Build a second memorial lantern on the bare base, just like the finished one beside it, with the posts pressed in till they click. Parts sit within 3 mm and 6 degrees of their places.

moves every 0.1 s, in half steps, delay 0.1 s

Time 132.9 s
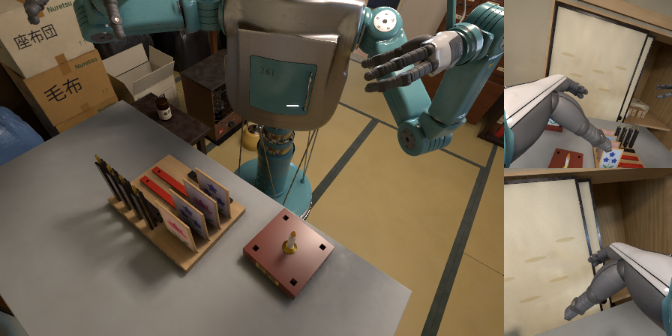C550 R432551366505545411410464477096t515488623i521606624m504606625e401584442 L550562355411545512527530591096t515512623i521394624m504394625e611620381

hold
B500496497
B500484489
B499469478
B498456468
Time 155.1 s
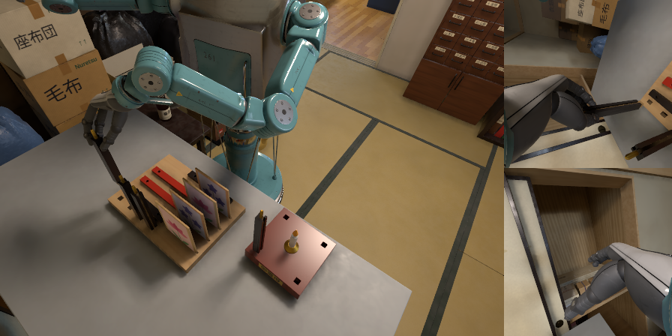C550 R373551404487545412407464496096t515488623i521606624m504606625e358584484 L421611361464579449582500442012t516467624i524440625m505440625e515609381

L580434518501478498500
L585442517501476498500
L590450515502474501500
L595456511502470501500
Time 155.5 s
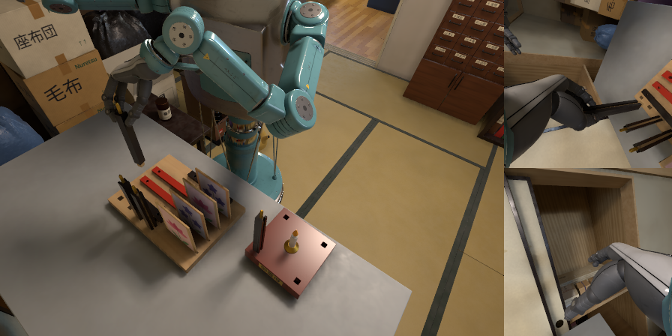C550 R373552404487545412407464496096t515488623i521606624m504606625e358584485 L438597365473578444590500457012t516467624i524440625m505440625e524604377

L598464506501470498500
L597468503501470498500
L599474500501468498500t502476490m500511495
L602478494501466498500e570474494
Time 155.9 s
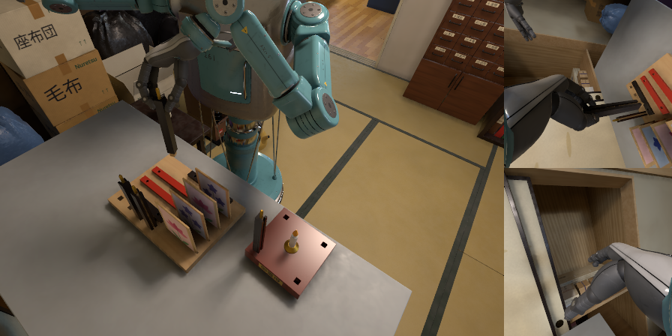C550 R373552404487545412407464496096t515488623i521606624m504606625e358584485 L460590366486579440598501478012t515467624i524440625m505440625e536601374

L604484488501466498500e593458498
L602488483501468498500e603458506
L601492477501468498500e591472513
L600496475501466498500e594474522
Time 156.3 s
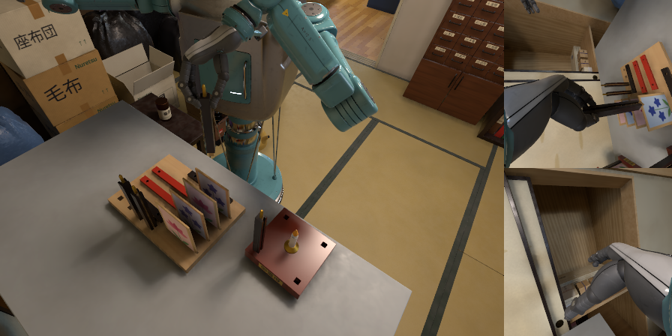C550 R373551404487545412407464496096t515488623i521606624m504606625e358584485 L482586363501579438600500502012t515467624i524440625m506440625e554594374

L600502467500466500500e593480531
L598506462500466500500
L594512457503468499500
L591514453501468498500
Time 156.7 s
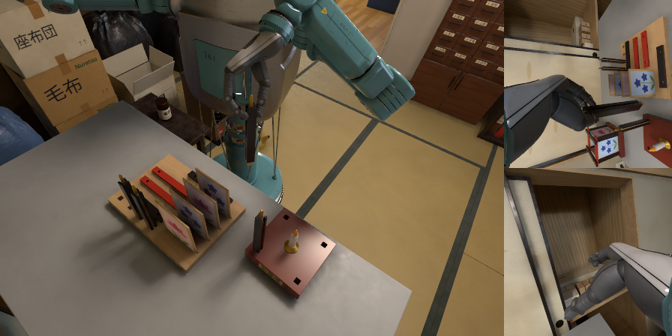C550 R373551404487545412407464496096t515488623i521606624m504606625e358584485 L504587356516579441596500527012t515467624i524440625m506440625e574590380

L589520450500468500500
L587526446500468500500
L582532441500468500500
L579538439498470499500
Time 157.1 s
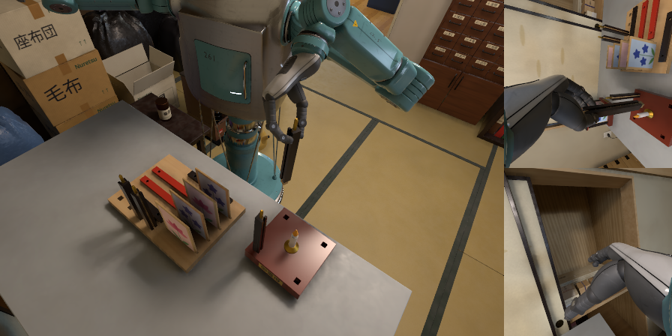C550 R373551404487545412407464496096t515488623i521606624m504606625e358584485 L524592345530579447587500549012t515467624i524440625m506440625e588591389

L573546441498472499500
L569552440500474500500
L562564444500476500500
L553574448498480499500
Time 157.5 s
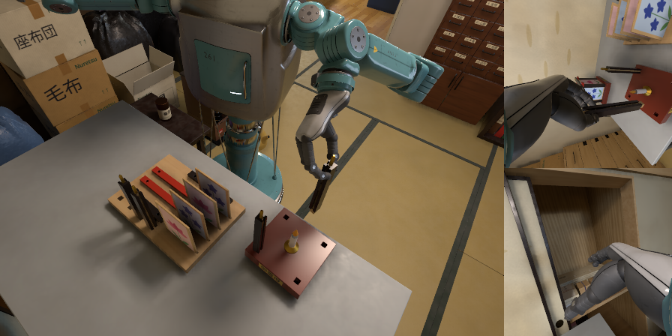C550 R373551404487545412407464496096t515488623i521606624m504606625e358584485 L540602333540579454576500566012t515467624i524440625m506440625e597591398

L539580460498484499500
L528580472500490500500
L516566484500494500500
L506548494
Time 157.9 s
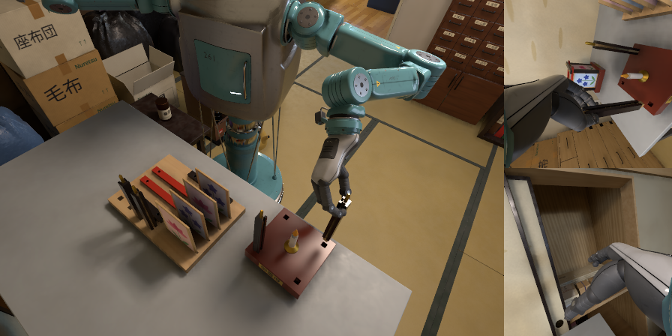C550 R373552404487545412407464496096t515488623i521606624m504606625e358584484 L548619325545579458568500573012t515467624i524440625m506440625e601592403

L501526498
hold
hold
hold
L499500506
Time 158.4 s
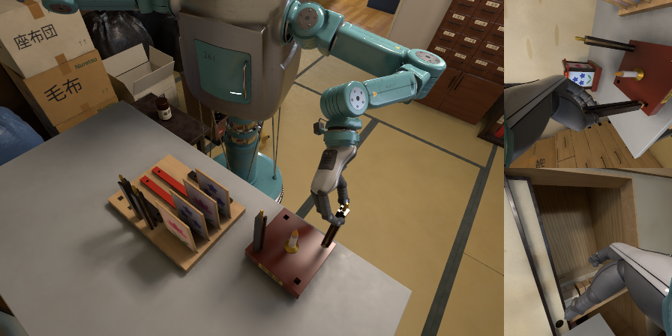C550 R373551404487545412407464496096t515488623i521606624m504606625e358584484 L548624325545579458568500573012t515467624i524440625m506440625e602592404

L499502509500498500500t501477491
L500504507
hold
L500504500
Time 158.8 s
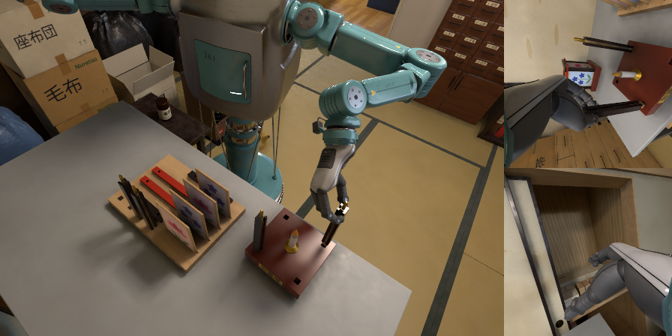C550 R373551404487545412407464496096t515488623i521606624m504606625e358584484 L548624326546579459567500574012t515467624i524440625m506440625e602592404

L500506500
L500508500
L500508500
L500506500
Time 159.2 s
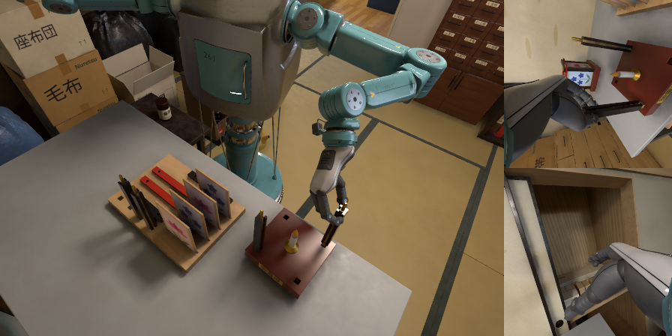C550 R373551404487545412407464496096t515488623i521606624m504606625e358584484 L548625326546579458567500574012t514467624i524440625m506440625e602592404

L500506500
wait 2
L500496500
L500488500
L500488500
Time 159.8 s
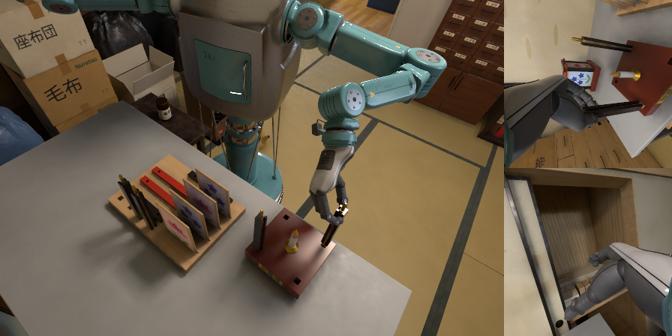C550 R373552404487545412407464496096t515488623i521606624m504606625e358584484 L548625326546579459567500574012t514467624i524440625m506440625e602592404

hold
Lt504476491
hold
hold
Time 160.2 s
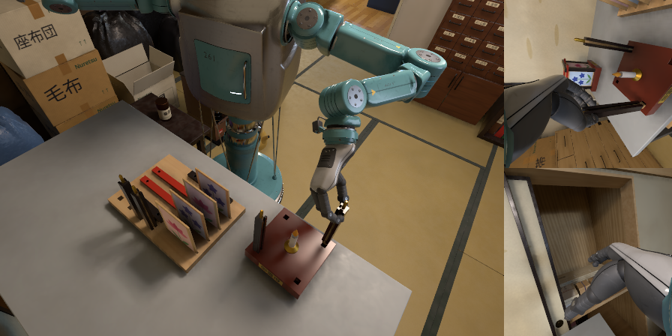C550 R373551404487545412407464496096t515488623i521606624m504606625e358584484 L548624326546579459567500574012t514467624i524440625m506440625e602592404

L500500500498500503500
L502500501495498504500
L502500501496498502500
hold
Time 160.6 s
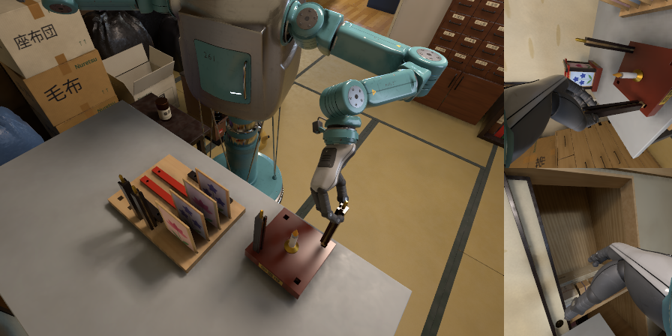C550 R373551404487545412407464496096t515488623i521606624m504606625e358584484 L548624326544579458567502574012t515467624i524440625m506440625e603591405

L500500500
hold
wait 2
L502500501
L505502503
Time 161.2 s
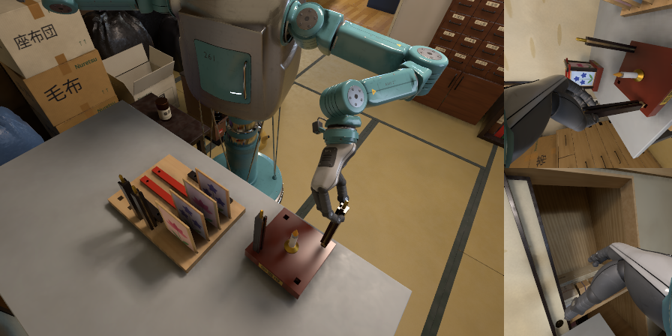C550 R373551404487545412407464496096t515488623i521606624m504606625e358584484 L548624326544579457567503575012t515467624i524440625m506440625e603591405

L503506502
L502508501
L500510500
L500510500
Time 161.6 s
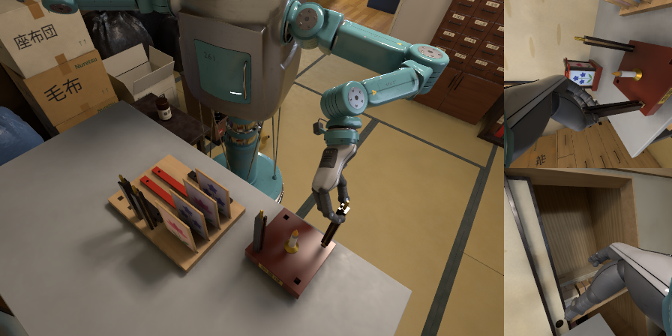C550 R373551404487545412407464496096t515488623i521606624m504606625e358584484 L549625326544579457567503575012t515467624i524440625m506440625e603590406

L500506500
hold
L500500500
hold
Lt503472488i497514494m500513493
L500508500t504467485i497517493m500516492
L500516500t505466484m499516492
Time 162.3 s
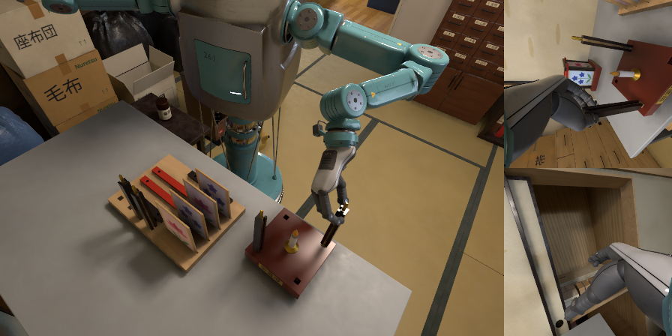C550 R373551404487545412407464496096t515488623i521606624m504606625e358584484 L549626326544579457567503575012t515467624i523440625m506440625e603590406

L500520500
L500520500i497517493
L500520500
L500526500
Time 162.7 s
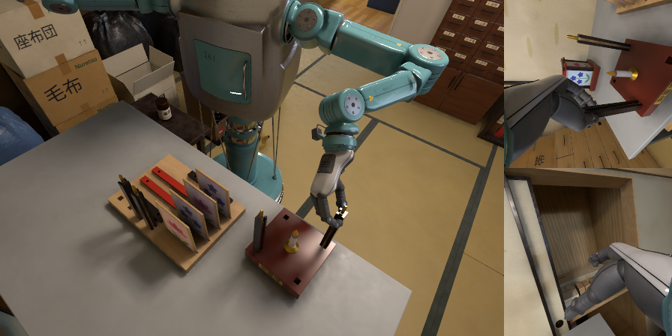C550 R373551404487545412407464496096t515488623i521606624m504606625e358584484 L549629326544578457567503575012t514467624i523440625m506440624e604591406

L500534500
L504538500
hold
hold
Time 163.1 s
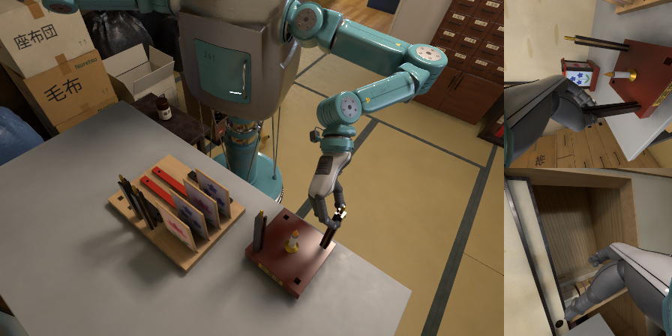C550 R372552405487545412407464496096t515488623i521606624m504606625e358584485 L548631326544578456567504574011t511466623i522440625m506440625e603591406

hold
L505512499t504482494i500509497m500509497
L504504500t501500500i500501500m500501500
L504502500t500501500i500499500m500499500
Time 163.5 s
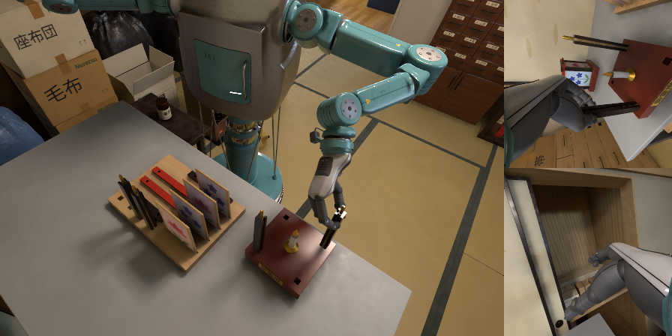C550 R372552404487545412407464496096t515488623i521606624m504606625e358584485 L548631326544578456567504574012t512467623i523440625m506439625e603591406

L504500500t500501500i499499500m500499500
L504488500t500501500i499498500m500499500
L503472499t500502500i499498500m500498500
L496456500t501508500i500492499m500492499
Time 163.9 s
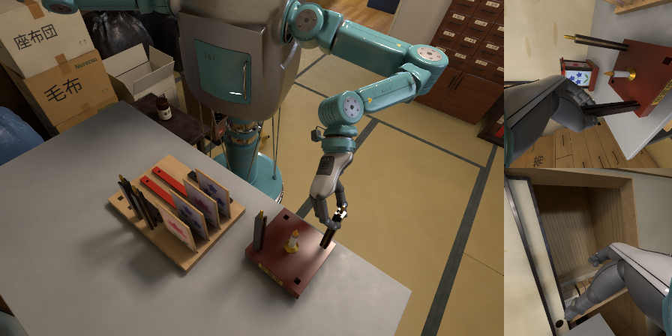C550 R373551404487545412407464496096t515488623i521606624m504606625e358584484 L549629326544579457567503574017t512469624i522436626m506436626e604591406

L486444501t502508500i502491499m500492499
L467442504t503506501i502495500m500495500
L450444506
L429450507m500501501
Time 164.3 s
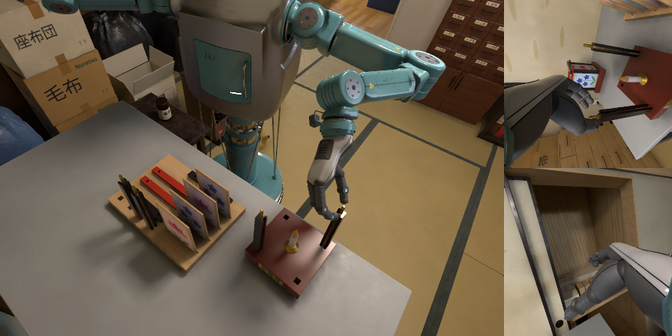C550 R373551404487545412407464496096t515488623i521606624m504606625e358584484 L544618327544579457567503574033t514477624i523428625m506429625e601593403

L412458509m500501500
L402470510501498498500
L399480511e402520434
L396488512e401510443
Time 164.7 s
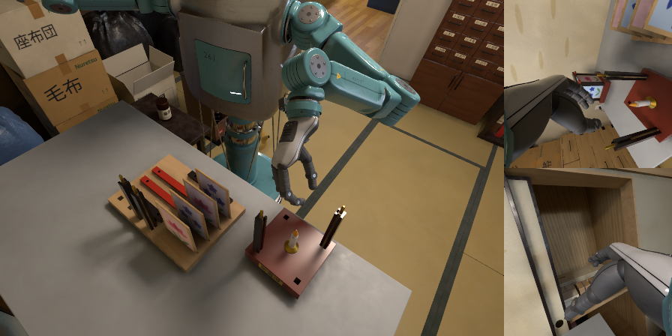C550 R373551404486545412407464496096t515488623i521606624m504606625e358584484 L526610329545579458566502575033t515477625i523429625m506430625e585601389

L396494512
L396500512
L396504512500498500500
L395508514
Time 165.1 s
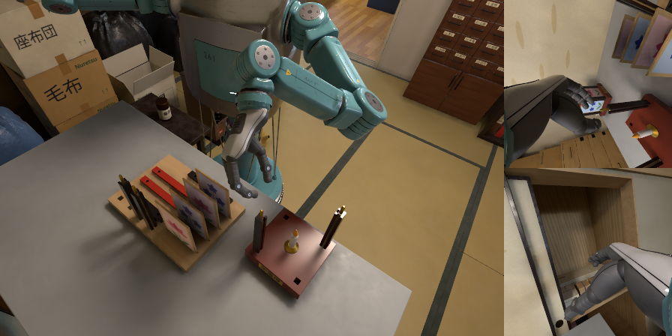C550 R373552404487545412407464496096t515488623i521606624m504606625e358584484 L503609331545579458566502575033t515477625i523429625m506430625e564603378

L395508511501500498500
L396510512
L396514512500500500500
L396516512
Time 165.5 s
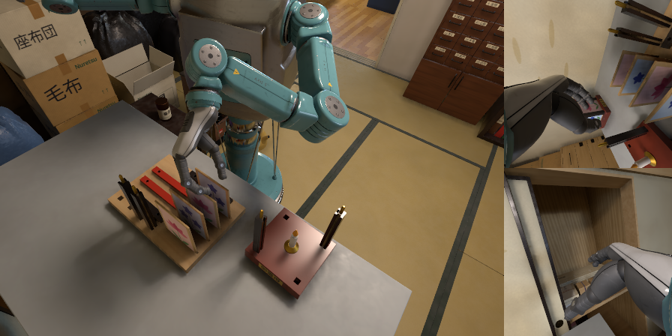C550 R373551404486545412407464496096t515488623i521606624m504606625e358584484 L481611334546579459565501576033t515477625i523429625m506430625e542603374

L398516513500500500500e409488510
L398518513e412486516
L399520511500500500500e411488523
L403520511
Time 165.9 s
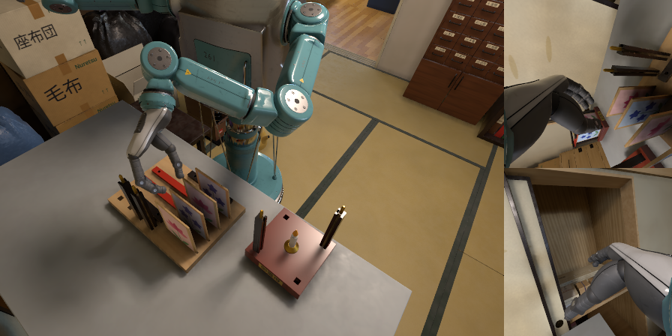C550 R373551404486545412407464496096t515488623i521606624m504606625e358583484 L459614336547579460564500576033t515477625i523429625m506430625e522601376

L413520510
L433514508501500503500
L453510505
L476506502500500500500
